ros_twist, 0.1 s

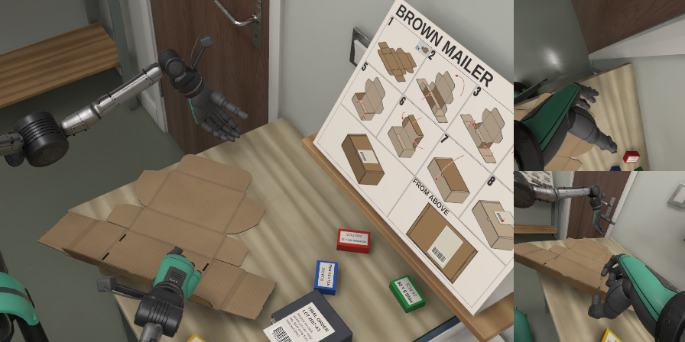R 389 -150 925, -2 40 -92, 78 58 23, 24, tips 16 20 107, 17 74 108, 6 44 74, -10 40 66, -21 39 60. L 743 169 904, 46 -80 -38, -9 -47 88, 96, tips 15 12 123, 20 -106 124, 4 -96 126, -14 -87 123, -27 -77 111. Base. Camera 153 -888 2083, 34 57 -74, 85 -52 -1

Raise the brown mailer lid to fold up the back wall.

right_twist: {linear: {x: 0.000, y: 0.000, z: 0.000}, angular: {x: 0.00, y: 0.00, z: 0.00}}
right_gripper: {position: 0.024}
right_thumb: {thumb_x: 0.000, thumb_y: 0.000, thumb_z: 0.000}
right_index: {index_x: 0.000, index_y: 0.000, index_z: 0.000}
right_middle: {middle_x: 0.000, middle_y: 0.000, middle_z: 0.000}
right_ring: {ring_x: 0.000, ring_y: 0.000, ring_z: 0.000}
right_little: {little_x: 0.000, little_y: 0.000, little_z: 0.000}
left_twist: {linear: {x: 0.000, y: 0.000, z: 0.000}, angular: {x: 0.00, y: 0.00, z: 0.00}}
left_gripper: {position: 0.096}
left_thumb: {thumb_x: 0.000, thumb_y: 0.000, thumb_z: 0.000}
left_index: {index_x: 0.000, index_y: 0.000, index_z: 0.000}
left_middle: {middle_x: 0.004, middle_y: -0.037, middle_z: 0.001}
left_ring: {ring_x: -0.001, ring_y: -0.010, ring_z: -0.004}
left_little: {little_x: 0.000, little_y: 0.000, little_z: 0.000}
cmd_vel: {linear: {x: 0.000, y: 0.000}, angular: {z: 0.00}}
